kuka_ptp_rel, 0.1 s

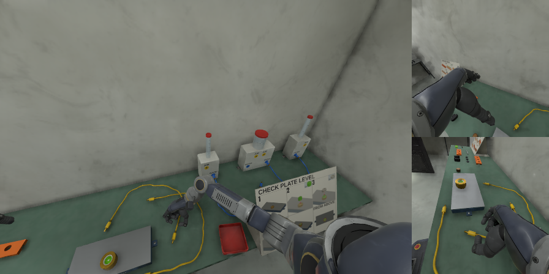R joints 28 34 -68 71 71 -67 -26, 418 18 78, -43 19 -88, 50 86 -6, 17, tips 17 25 107, 17 69 108, 6 44 74, -10 40 66, -21 39 60. L joints 84 55 -48 124 39 -93 57, 440 421 422, 47 -12 -87, -62 -75 -23, 96, tips 15 12 123, 21 -106 124, 4 -106 125, -13 -107 122, -28 -104 102. Torso joints 699. Base. Camera 116 -25 774, 76 -24 -61, -30 -95 0

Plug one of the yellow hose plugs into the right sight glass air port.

R: PTP_REL {A1 -1.22, A2 -0.15, A3 0.64, A4 -2.70, A5 1.96, A6 0.23, A7 -4.15}
